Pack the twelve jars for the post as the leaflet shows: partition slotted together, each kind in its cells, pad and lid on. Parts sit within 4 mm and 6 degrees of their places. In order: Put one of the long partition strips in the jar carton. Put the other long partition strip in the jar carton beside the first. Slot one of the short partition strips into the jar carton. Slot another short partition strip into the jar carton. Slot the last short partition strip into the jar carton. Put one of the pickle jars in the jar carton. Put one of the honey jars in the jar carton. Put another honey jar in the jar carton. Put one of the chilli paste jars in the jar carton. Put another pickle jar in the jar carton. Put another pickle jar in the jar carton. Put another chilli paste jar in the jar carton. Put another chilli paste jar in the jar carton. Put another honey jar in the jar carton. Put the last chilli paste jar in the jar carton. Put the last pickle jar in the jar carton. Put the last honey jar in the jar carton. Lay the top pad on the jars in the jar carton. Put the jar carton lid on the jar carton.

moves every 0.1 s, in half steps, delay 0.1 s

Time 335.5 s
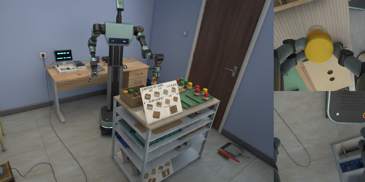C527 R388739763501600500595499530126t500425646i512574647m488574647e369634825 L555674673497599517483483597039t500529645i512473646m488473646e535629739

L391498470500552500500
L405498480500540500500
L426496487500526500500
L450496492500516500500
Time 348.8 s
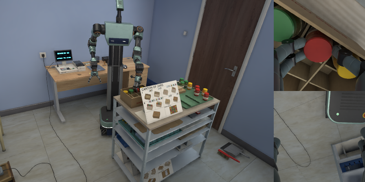C527 R388739763501600500595499530126t500425646i512574647m488574647e369634825 L518701659499600499544501590039t500528645i512472646m488471647e511634739

Lt500502500i500498500m500498500
Lt500503500i500497500m500497500
hold
hold
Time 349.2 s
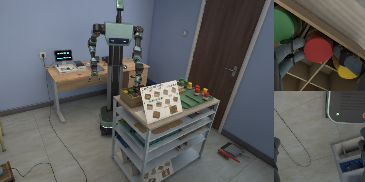C527 R388739763501600500595499530126t500425646i512574647m488574647e369634825 L518701659499600499544501590045t500531645i512469646m488468647e511635739

Lt500501500
Lt500501500
Lt500502500
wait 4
L502498504
hold
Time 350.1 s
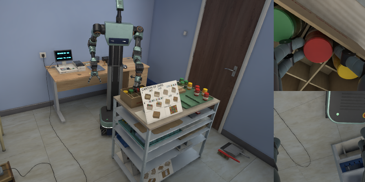C527 R388739763501600500595499530126t500425646i512574647m488574647e369634825 L518701659499600499544501590048t500533645i512468646m488468647e511635739

hold
hold
L502482504
L502464504t500505501i500496500m500496500
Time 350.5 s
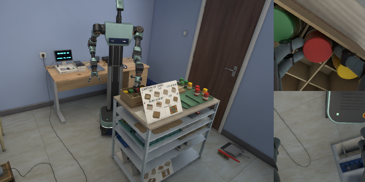C527 R388739763501600500595499530126t500425646i512574647m488574647e369634825 L518700660499600499544501590048t500533645i512468646m488468647e511635739

L504444504i500495500m500496500
L510438508500498498500t500504500i500496500
L533448521
L561470536500500498500
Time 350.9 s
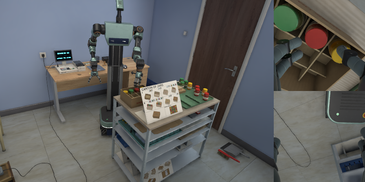C527 R388739763501600500595499530126t500425646i512574647m488574647e369634825 L521688662500600499543501590057t500538646i512464646m488464647e512637741

L588486550498500496500
L604496558498498494500
L610498562498498494500
L608498562498498494500
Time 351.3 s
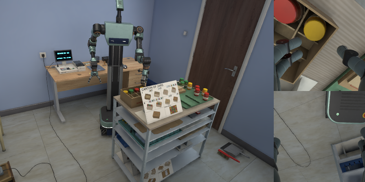C527 R388739763501600500595499530126t500425646i512574647m488574647e369634825 L542687673504600497542501591057t500538645i512464646m488464647e523645751

L608498562496496492500
L604498562496496492500
L606500562498498492500
L608500562498498490500
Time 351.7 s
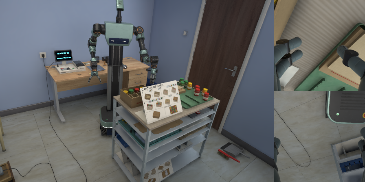C527 R388739763501600500595499530126t500425646i512574647m488574647e369634825 L566687687510599495540501592057t500538645i512464646m488464647e540648764

L606498560496496490500
L606498562496496492500
L604498562496496492500
L606498562496496490500
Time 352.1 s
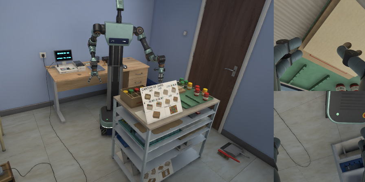C527 R388739763501600500595499530126t500425646i512574647m488574647e369634825 L590687700517598493538501593057t500538645i512464646m488464647e557644779

L606498560496498490500
L604498560496498490500
L604496562496498492500
L604498560496496492500
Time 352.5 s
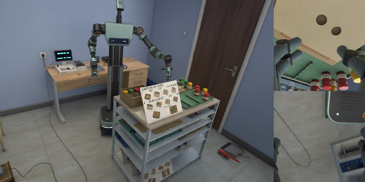C527 R388739763501600500595499530126t500425646i512574647m488574647e369634825 L613687713524597490536500593057t500538645i512464646m488464647e572635793

L608498562498496492500
L606498562498498492500
L602496558496498492500
L604500560498498492500
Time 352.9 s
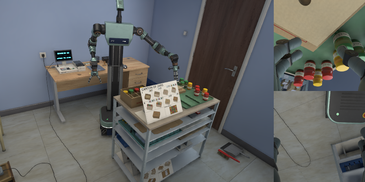C527 R388739763501600500595499530126t500425646i512574647m488574647e369634825 L637687726529595489534500594057t500538645i512464646m488464647e580624801

L594512554498498494500
L574526543498498496500
L543536526
L516538511
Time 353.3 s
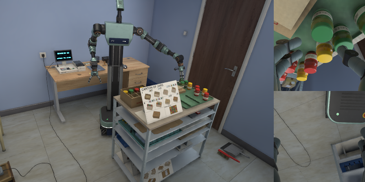C527 R389739763501600500595499530126t500425646i512574647m488574647e369634825 L653692735531594489533501594057t500538645i512464646m488464647e582622799

L500524502
hold
L496498500500500498500
hold
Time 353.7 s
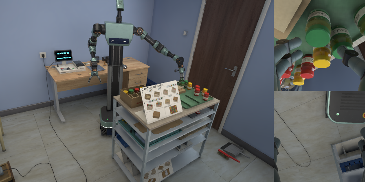C527 R388739763501600500595499530126t500425646i512574647m488574647e369634825 L654696736532594489533500594057t500538645i512464646m488464647e580624798

L498500500
L496514500t500496500i500503500m500503500
L494530498500502498500t500497500
L496532498t500495500i500504500m500504500
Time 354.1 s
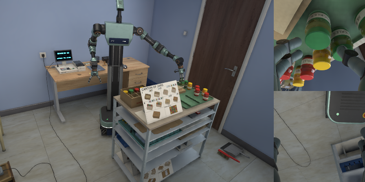C527 R388739763501600500595499530126t500425646i512574647m488574647e369634825 L653699735533594488533500594053t500536645i512465646m488466647e579625796

L498528500t500489498i500509499m500509499
L498514500t500495500i500505500m500505500
Lt500496500i500505500m500505500
Lt500496500m500503500
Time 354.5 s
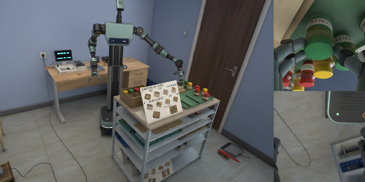C527 R388739763501600500595499530126t500425646i512574647m488574647e369634825 L653703735533594488534500594042t500530645i512471646m488471647e578627794

Lt500484496i500511498m500511498
Lt500475491i500518495m500519494
L498496502t500474490i500520494m500521494
L498482500t500474490i500521493m500521493
L498464500t500476491i500520494m500521494
L498436500500500500500m500520494
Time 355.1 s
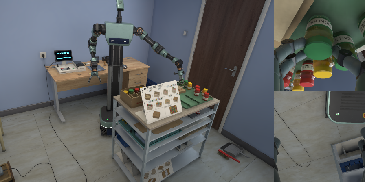C527 R389739763501600500595499530126t500425646i512574647m488574647e369634825 L653702735533594489534500594038t500527645i512472646m488472646e579626796

L496414500t500477492i500519495
L486402493m500519495
L471402483500504500500
L443426464500508500500
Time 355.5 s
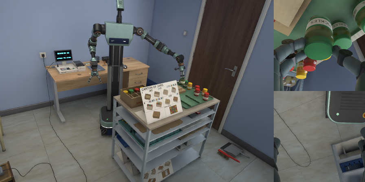C527 R389739763501600500595499530126t500425646i512574647m488574647e369634825 L652684734533594489534500594039t500527645i512472646m488472646e585616804

L420450447500510502500
L405474436500514502500t500478493i500518495m500518495
L399488430500518500500
L397496428500520500500
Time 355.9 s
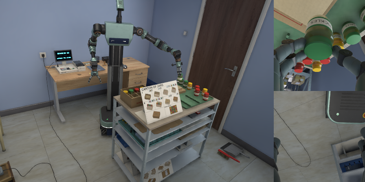C527 R388739763501600500595499530126t500425646i512574647m488574647e369634825 L634675722531594486543500590039t500528645i512472646m488472647e583620802

L399496430500520500500
L395496428500522500500t500479493i500517495
L399496432500524500500
L395496430500524500500
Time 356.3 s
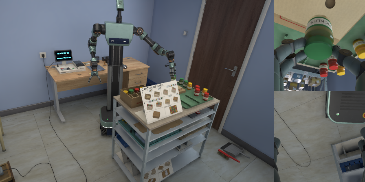C527 R389739763501600500595499530126t500425646i512574647m488574647e369634825 L612675706529594481556499583039t500528645i512472646m488472647e572634791

L395496430500524500500
L399496430500526500500
L399496430500526500500
L397496430498526500500
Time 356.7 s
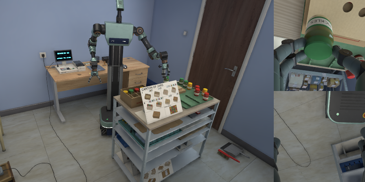C527 R388739763501600500595499530126t500425646i512574647m488574647e369634825 L590675690525594476571499570039t500528645i512472646m488472647e556645776

L395496430498526500500
L397496432500524500500
L399496432500524502500
L399496432498522500500
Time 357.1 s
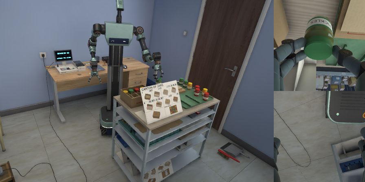C527 R388739763501600500595499530126t500425646i512574647m488574647e369634825 L568675674520594472583499555039t500528645i512472646m488472647e536648761

L399496432498520500500
L399496432500520500500
L403496434500518500500
L405496436498516500500
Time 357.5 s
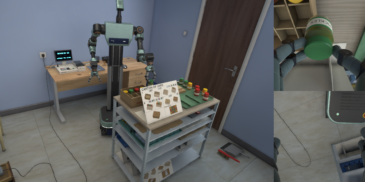C527 R388739763501600500595499530126t500425646i512574647m488574647e369634825 L545675658515594469591499542039t500528645i512472646m488472647e519643749

L414496442498514500500
L434496457498510502500
L457494472
L479496487500502500500
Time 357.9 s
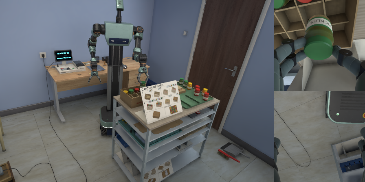C527 R388739763501600500595499530126t500425646i512574647m488574647e369634825 L528675646512594468594500533039t500528645i512472646m488472647e510638742

hold
hold
hold
hold
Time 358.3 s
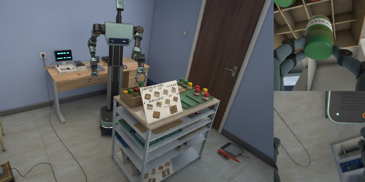C527 R388739763501600500595499530126t500425646i512574647m488574647e369634825 L527675645512594468594499533039t500528645i512472646m488472647e510637741

L502506504498500502500
L504520506
L504538506500500502500
L502550504
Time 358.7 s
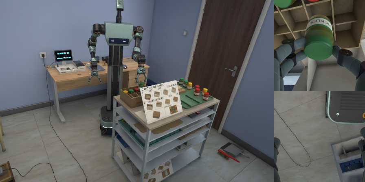C527 R388739763501600500595499530126t500425646i512574647m488574647e369634825 L527679646511594467594500533039t500528645i512472646m488472647e511638743

L502558502
L500564502
L500560504
L500554504
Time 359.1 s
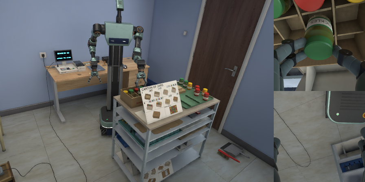C527 R388739763501600500595499530126t500425646i512574647m488574647e369634825 L527693645511594468594501533039t500528645i512472646m488472647e511639744

L500540504
L500528504t500484495i500513497m500513497
L500512502t500495499i500504499m500504499
L500500502t500501500i500499500m500499500
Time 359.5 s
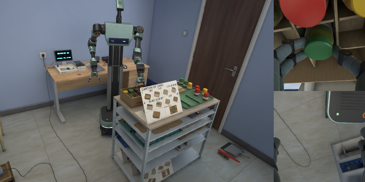C527 R388739763501600500595499530126t500425646i512574647m488574647e369634825 L527701646511594467594501533039t500528645i512472646m488472647e512639744

Lt500502500i500498500m500498500
Lt500503500i500497500m500497500
hold
hold
Lt500501500
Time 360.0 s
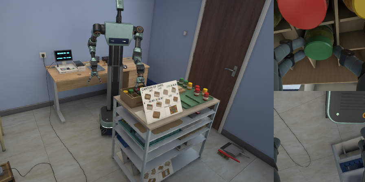C527 R388739763501600500595499530126t500425646i512574647m488574647e369634825 L527701646511594467594501533047t500532645i512468647m488468647e512639744

Lt500501500
Lt500501500
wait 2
L500482502t500501500
L502464502t500505500i500496500m500496500
L502448504m500495500
L508440510500498500500i500496500
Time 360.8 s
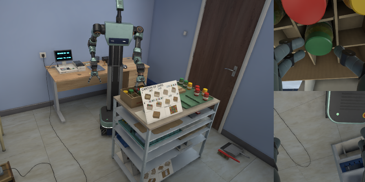C527 R388739763501600500595499530126t500425646i512574647m488574647e369634825 L527696646511594467595501533051t500535645i512466647m488467647e512640744

L527448525500494500500
L550466544502488500500
L570484563502482500500
L583494575502478500500
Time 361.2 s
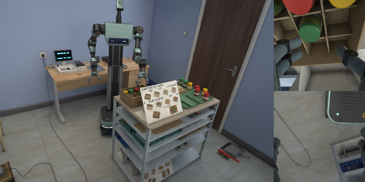C527 R388739763501600500595499530126t500425646i512574647m488574647e369634825 L535687652513594468592501539056t500537645i512464646m488464647e515645750

L587498580502474502500
L587498580502472502500
L589498580504468500500
L587498578504466500500
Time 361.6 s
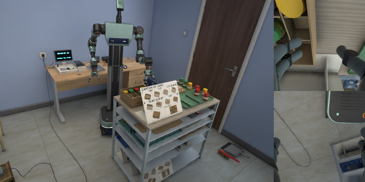C527 R388739763501600500595499530126t500425646i512574647m488574647e369634825 L554687670518595473583501556056t500537645i512464646m488464647e528651762

L589498580502464502500
L587498580502464502500
L589498582504462502500
L587498580504460502500
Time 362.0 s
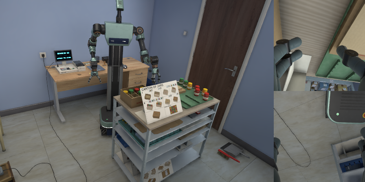C527 R388739763501600500595499530126t500425646i512574647m488574647e369634825 L573687687523595480564501577056t500537645i512464646m488464647e544650775

L587498578502460504500
L587498580502460504500
L587498578502460502500
L587498580502460502500
